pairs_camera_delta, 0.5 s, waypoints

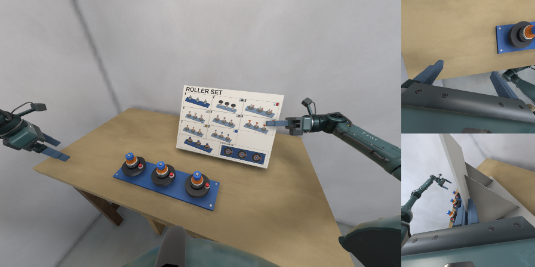R 277 -41 540, -96 -2 27, 27 -10 96, 3. L -512 59 484, 21 58 79, 78 38 -49, 110. Base. Camera 491, 0 -79 -61

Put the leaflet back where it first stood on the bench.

R: position x=+95 y=+21 z=-22 rotation rx=+0.2 ry=-0.2 rz=+0.6 grip=-2 | L: position x=+0 y=+0 z=+0 | base forward=+0 left=+0 turn_left=+0.0
